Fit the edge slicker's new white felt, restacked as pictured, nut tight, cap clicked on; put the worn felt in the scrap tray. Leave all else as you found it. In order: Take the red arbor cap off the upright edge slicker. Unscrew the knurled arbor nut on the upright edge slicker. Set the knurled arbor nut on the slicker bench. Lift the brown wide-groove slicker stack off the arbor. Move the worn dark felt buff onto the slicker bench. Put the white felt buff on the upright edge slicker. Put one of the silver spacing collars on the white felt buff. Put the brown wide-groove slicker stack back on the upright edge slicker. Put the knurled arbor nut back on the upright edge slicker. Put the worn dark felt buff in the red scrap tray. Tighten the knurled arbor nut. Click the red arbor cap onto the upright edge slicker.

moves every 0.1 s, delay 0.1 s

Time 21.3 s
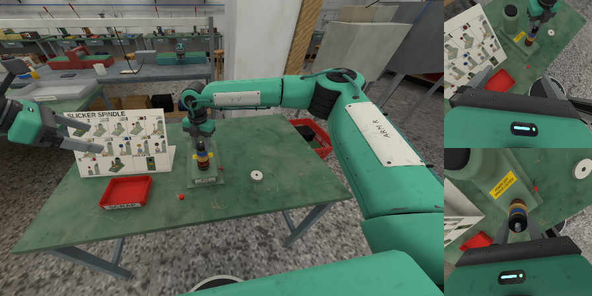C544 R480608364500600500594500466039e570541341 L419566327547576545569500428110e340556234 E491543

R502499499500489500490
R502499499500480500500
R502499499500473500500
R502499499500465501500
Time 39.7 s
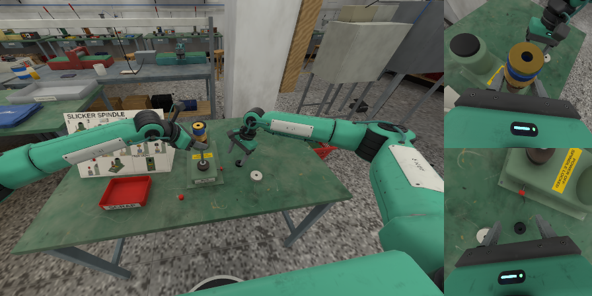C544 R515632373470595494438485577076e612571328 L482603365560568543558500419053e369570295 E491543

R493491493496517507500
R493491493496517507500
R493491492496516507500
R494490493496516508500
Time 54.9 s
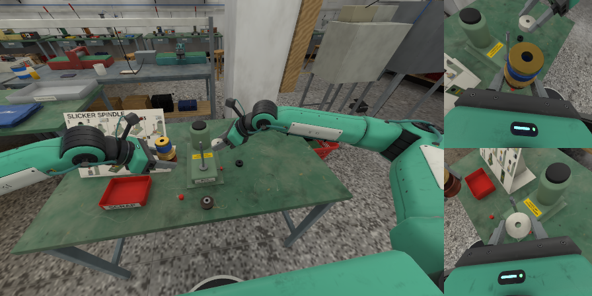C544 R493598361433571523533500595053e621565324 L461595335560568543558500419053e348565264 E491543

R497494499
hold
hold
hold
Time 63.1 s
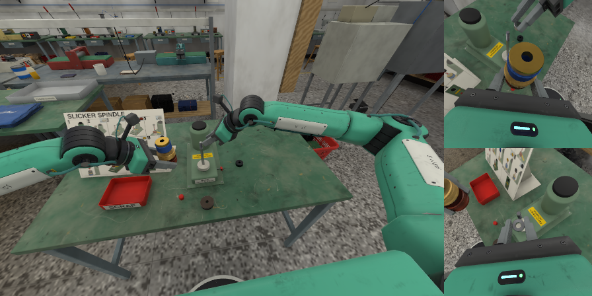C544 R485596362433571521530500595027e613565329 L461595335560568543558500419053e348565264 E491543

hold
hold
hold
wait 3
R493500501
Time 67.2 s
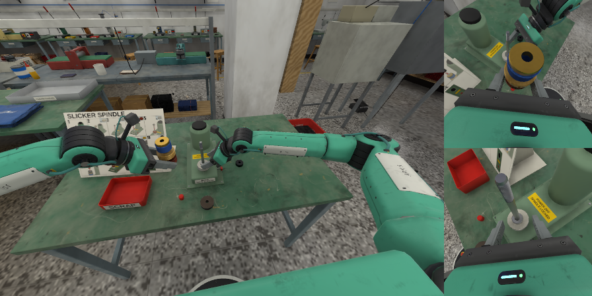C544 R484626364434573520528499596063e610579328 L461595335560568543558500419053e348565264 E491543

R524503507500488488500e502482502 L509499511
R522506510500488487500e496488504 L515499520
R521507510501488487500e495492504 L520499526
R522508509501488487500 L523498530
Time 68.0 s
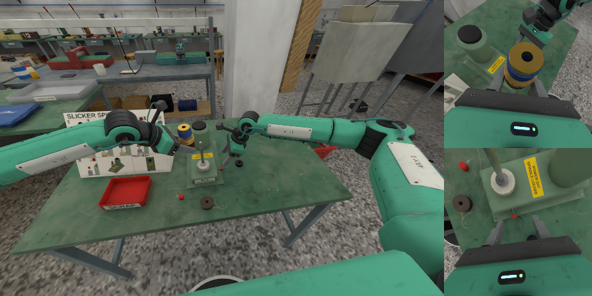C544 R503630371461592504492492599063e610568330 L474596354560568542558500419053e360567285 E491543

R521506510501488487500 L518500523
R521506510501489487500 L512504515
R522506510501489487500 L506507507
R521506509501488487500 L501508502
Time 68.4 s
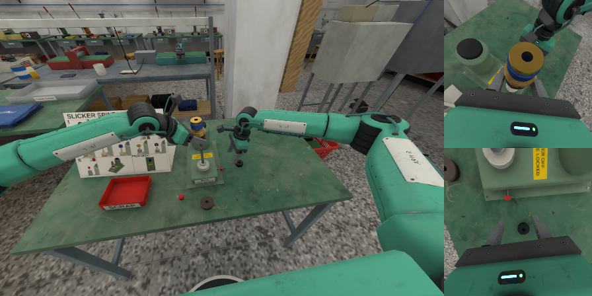C544 R513633376479598500473494596063e606565332 L482597364560567543559500419053e368568294 E491543

R520505509501489488500 L500506499
R517504508502491489500 L500502498
R512503506501493492500
hold
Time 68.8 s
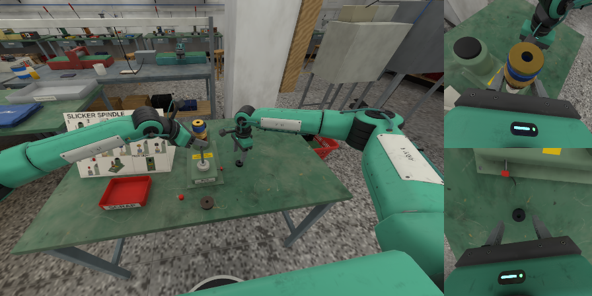C544 R521636380497600500457499590063e603563333 L483600365560567543559500419053e369570294 E491543

hold
hold
hold
L500499499
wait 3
L500500498
L500502498
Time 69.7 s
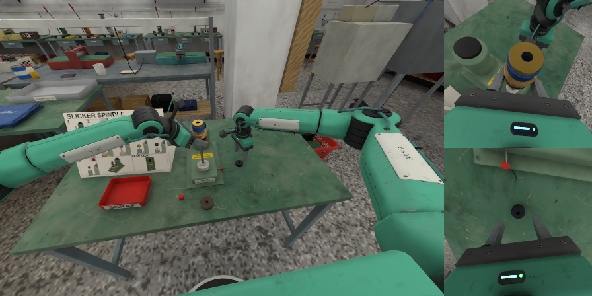C544 R523636381500600500454500589063e602563334 L483600365560567544559500419053e369570294 E491543

L500505499e501500501
L500505499
R500498499 L500503499
Re496497502
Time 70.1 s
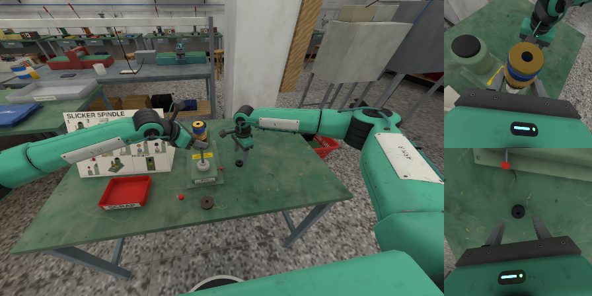C544 R523636381500600500454500589063e602563334 L483601365560567544559500419053e369570294 E491543

hold
hold
L500505499
L500512499
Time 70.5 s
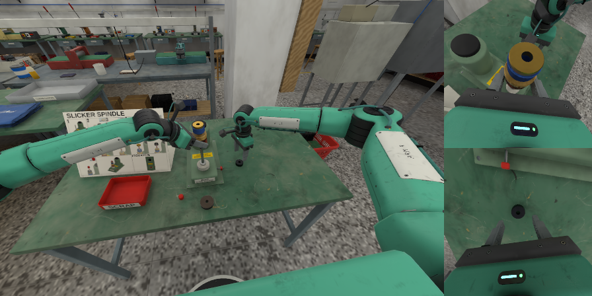C544 R523635381500600500455500589063e602561334 L483602365560567544559500419053e369570294 E491543

L500515499
L500514498
L500508498
hold
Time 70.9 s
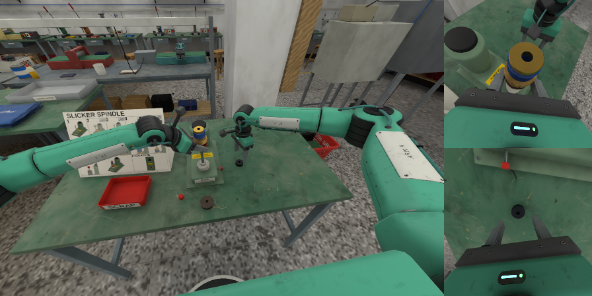C544 R523635381500600500454500589063e602561334 L483608365560567543559500419053e369573294 E491543

hold
L500499499499500499500
L499499500498500498500
L499501500498500499500
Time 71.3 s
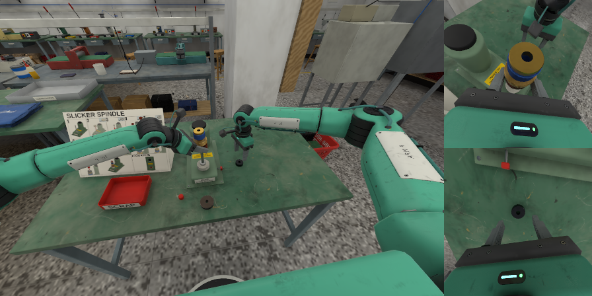C544 R523635381500600500454500589063e602561334 L483608365561567543559498419053e369574294 E491543

L499504500
L499507500501500501500
L499509500503500502500
L499511500
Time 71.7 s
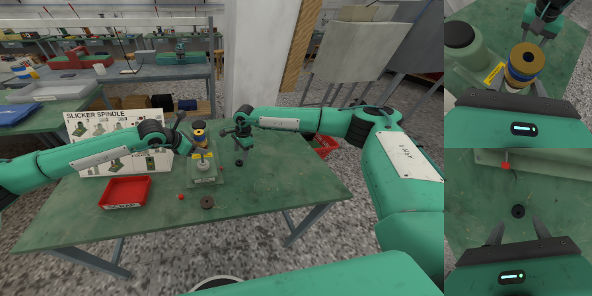C544 R522635381500600500455500589063e602562334 L483611365561567542558498419053e369575294 E491543

L499513500
L499509500
hold
L499500500
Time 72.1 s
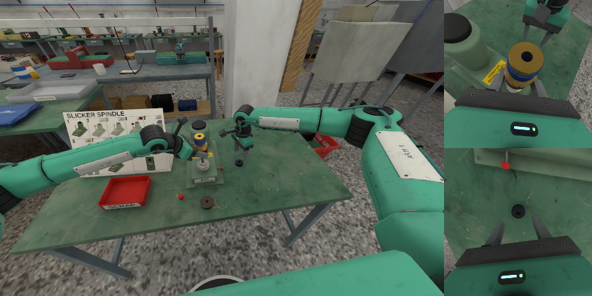C544 R522635381500600500454500589063e602562334 L483615365560567543558500419053e369577293 E491543

hold
R500499499501499500500
R500501499501494500500 L499499500499500499500
R500502499500489500500 L499499500498500498500e501497501
R500503499500485500500 L499501500498499499500
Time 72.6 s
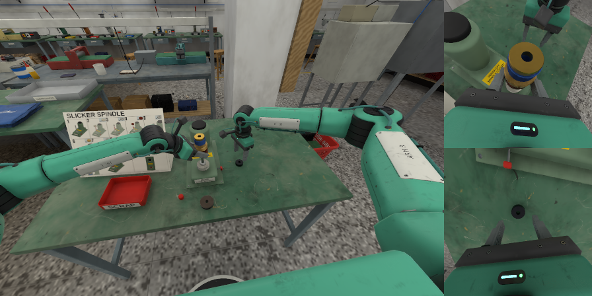C544 R522636381500600500449500586063e602562334 L483615365561567542558498419053e369578293 E491543

R500503499500483500500 L499504500
R500504499500482500500 L499507501501500501500
R499503500500481500500 L499508501503500502500
R500503499500482500500 L499511500
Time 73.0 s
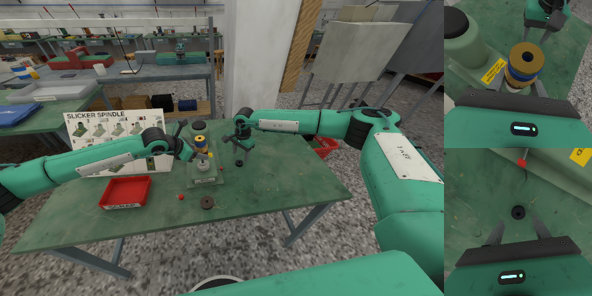C544 R522638381500600500429500570063e602563334 L483618365561567542558498419053e369578294 E491543

R500504499500482500500 L499514500
R500504499500482500500 L499510500499500499500
R500503499500482500500 L499503500498500498500
R500503499500482500500 L499502500
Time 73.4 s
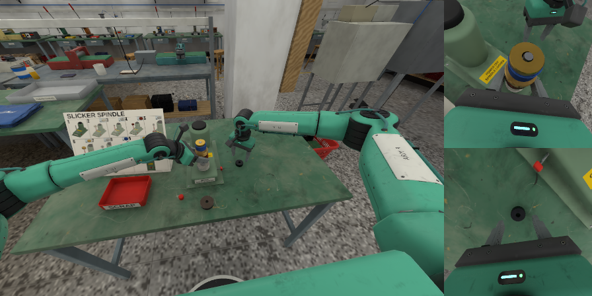C544 R522640381500600500412500548063e601564334 L483623365561567542558498419053e370581293 E491543

R500503499500482500500 L499504501
R500503499500482500500 L499506501501499501500
R500503499500482500500 L499508500502499502500
R500504500500482500500 L499511500
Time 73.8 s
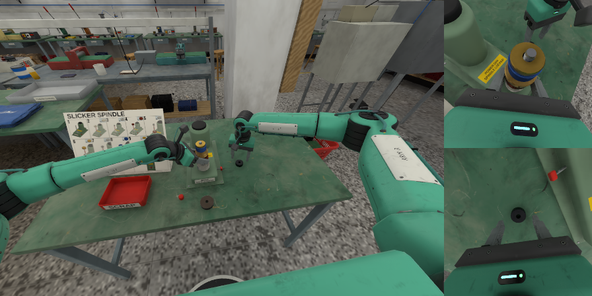C544 R523642381500600500403500522063e601565334 L483625365561567543559499419053e370582293 E491543

R500504500500482500500 L500512499501500500500
R500503499500482500500 L500510499501500500500
R500504498500482499500 L500507499
R500510499500484499500
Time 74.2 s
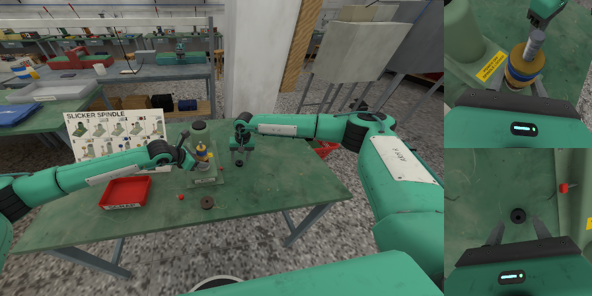C544 R523644381500600500400500495063e601566334 L483630365560567543559500419053e370585292 E491543

R500515499500487500500
R500517499500493500500
R500516499
R500510499
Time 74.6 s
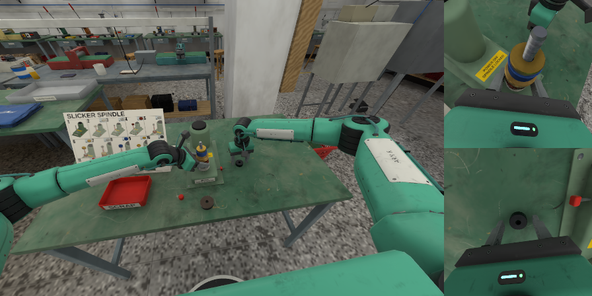C544 R522650381500600500402500479063e600569334 L483630365560567543559500419053e370585292 E491543

hold
R501499499
R501499499500500500500
hold
R500499499500500500460 L500500499500500500524
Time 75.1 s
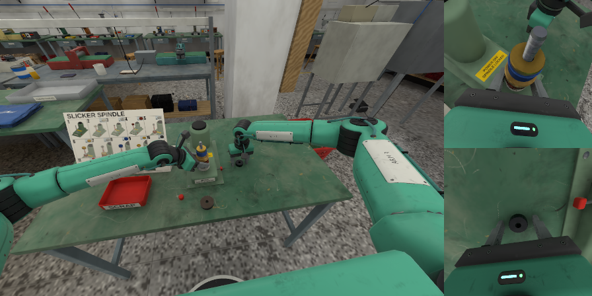C544 R523652381500600500402500479063e600570334 L483630365560567543559500419053e371585292 E491543

R500499499500500500460
R500499499500500500460
R500499499500500500490
R500498499500500500490 L500498498
R500491499500500500490 L495493494
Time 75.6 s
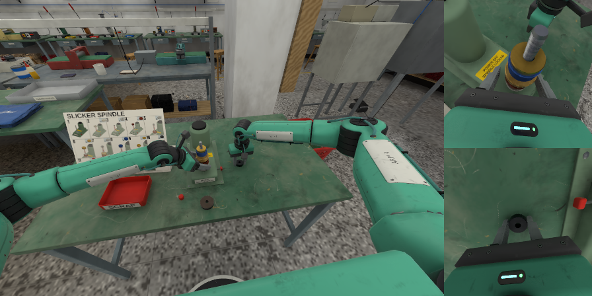C544 R523652381500600500402500479039e600570334 L483631365560567543559500419077e371585292 E491543

R498481499 L488486490e490489493
R490468499501498500500 L481479482e482483486
R479459499500497500500 L476477475500502501500
R469458499500495500500e478479509 L478490467499505502500
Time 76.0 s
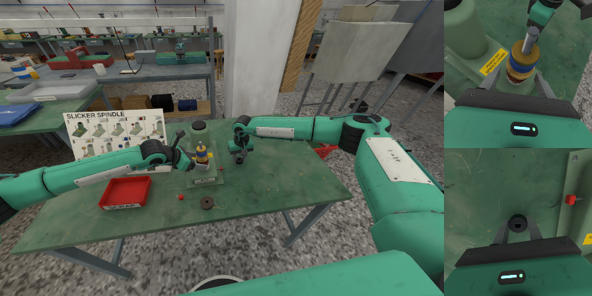C544 R521645381500600500402500478039e599567334 L478626361560567543559500419077e365581288 E491543

R463461499500494500500 L485506460498509503500
R460462499500494500500 L494520453498512504500
R460462499500494500500 L503527450497513505500
R461461499500494500500 L515529452497513505500e502507500
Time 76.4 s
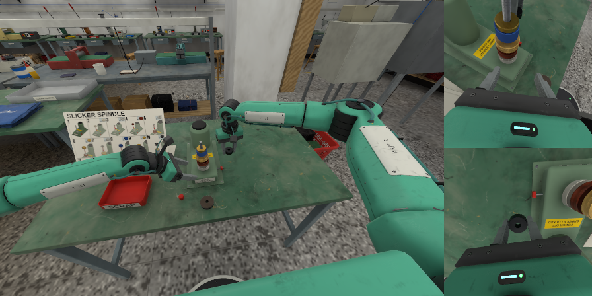C544 R506628381500600500404500470039e589558339 L471626345562571535549501413077e357578278 E491543

R462461498500494500500 L523527457497513505500
R462461495500494501500 L522520467498510504500
R463463492500493501500 L515513478498507503500
R466465486501494500500 L508506489
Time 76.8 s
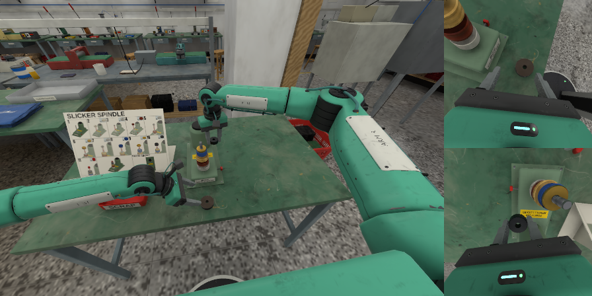C544 R489612380500600500408500462039e575551341 L478638327562576522533500406077e359583280 E491543

R471468481501495500500
R480476481500496500500
R488484486500497500500 L501499499
R496492493
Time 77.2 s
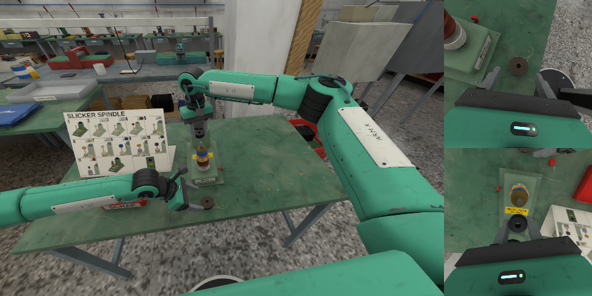C544 R477599373500600500411501454039e565545341 L480640324561577519530500405077e361584281 E491543

R499497497
hold
hold
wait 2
R502499499
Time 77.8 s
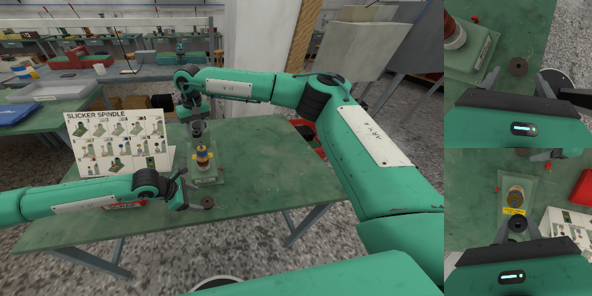C544 R475597372500600500412500453039e564544341 L480640324561577519530500405077e361584281 E491543

R503499499
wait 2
R501498499
hold
R503499495 L504502500
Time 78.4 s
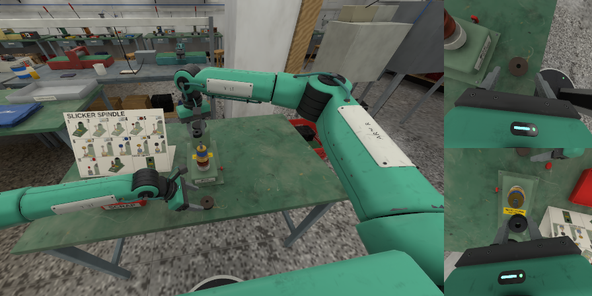C544 R476597372500600500412500453039e564544341 L480640324561577519530500405077e361584281 E491543

R507499488 L508507500
R510499483 L513515501
R511500481 L519522503
R509502484 L520523504
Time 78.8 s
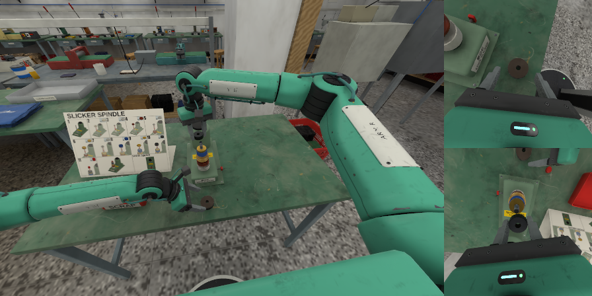C544 R478597368500600501412501453039e568544341 L483643325561577519530500405077e363586283 E491543

R505506492 L516518503
R501508497 L509510502e509505507
R500509499
R501509499
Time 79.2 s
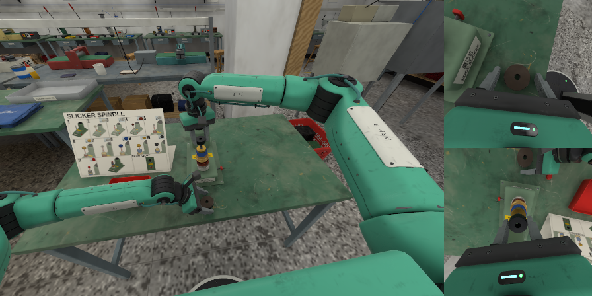C544 R479600364500600500412500453039e571545341 L489651327561577519530499405077e369592287 E491543

R501509499
R501509499 L501499499
R501509499
R501506499500512500500
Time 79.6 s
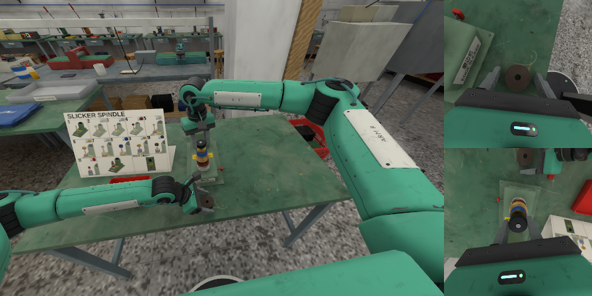C544 R480605364500600500412500453039e571547341 L489651327561577519530500405077e369592287 E491543

R501502499500534500500e497498500
R501500498500550500500
R500500499500555500500
R500500499500555500500
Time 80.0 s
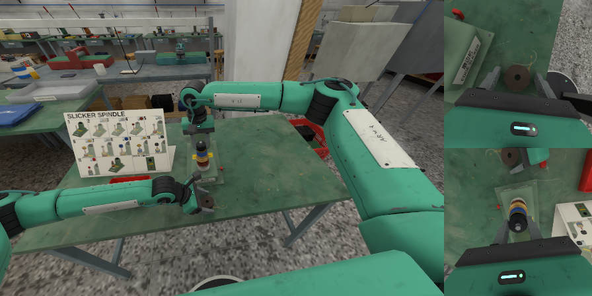C544 R479606364500600500400500495039e570547341 L489651327561577519530500405077e369592287 E491543

R500500499500556500500e498493499
R500500499501555500500
R500500499501555500500
R500498499500542500500
